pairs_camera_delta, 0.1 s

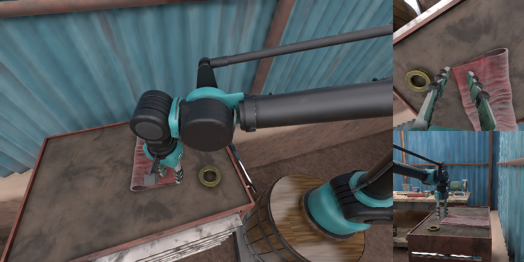R -80 133 513, 0 63 78, -91 -31 26, 42. Camera 537, 0 -63 -78

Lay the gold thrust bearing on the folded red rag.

position x=+17 y=-2 z=+1 rotation rx=+0.0 ry=+2.0 rz=+2.3 grip=+16
